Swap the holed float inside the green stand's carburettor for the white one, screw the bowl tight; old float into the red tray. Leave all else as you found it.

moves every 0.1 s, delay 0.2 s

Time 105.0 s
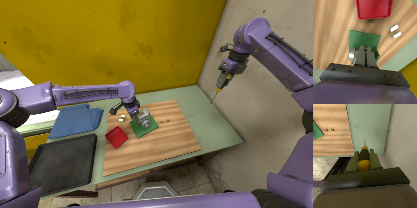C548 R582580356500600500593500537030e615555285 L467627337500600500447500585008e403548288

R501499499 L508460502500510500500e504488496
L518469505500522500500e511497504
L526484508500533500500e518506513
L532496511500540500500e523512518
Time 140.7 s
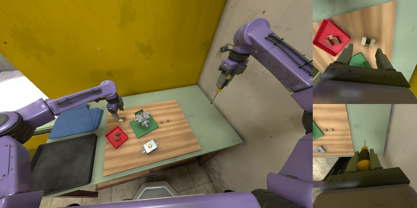C548 R582580355500600500593500537030e615555285 L440639354500600500517500598068e393569287

L499505500
hold
hold
hold
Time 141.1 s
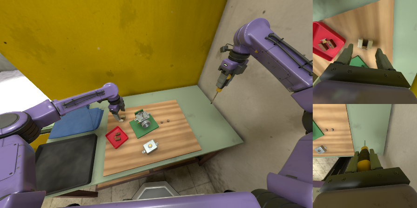C548 R582580356500600500593500537030e615555285 L440643355500600500519500598068e393570288

hold
L500509500
L500519500
L500527500e502513502
L499527500e503515502
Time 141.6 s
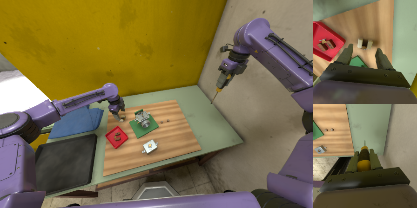C548 R582580356500600500593500537030e615555285 L439645356500600500519500598068e394571288

L499522500
L500514500
hold
hold
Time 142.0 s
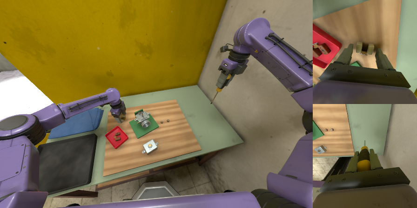C548 R582580355500600500593500537030e615555285 L439654356500600500519500598068e395575288

hold
L500500500500499500497
hold
L500500500500500500497
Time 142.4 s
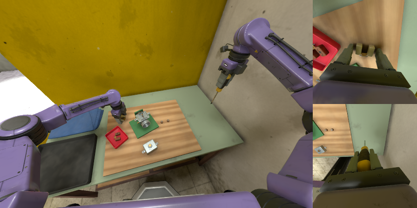C548 R582580356500600500593500537030e615555285 L439655356500600500519500598065e395575289

hold
L499500499500500500497
hold
L499500500500500500497
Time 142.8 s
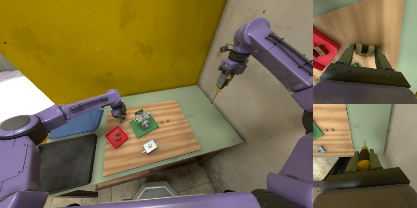C548 R582580356500600500593500537030e615555285 L439655356500600500519500598059e395575289

L500499500
L500499500500500500497
hold
L500500500500500500497
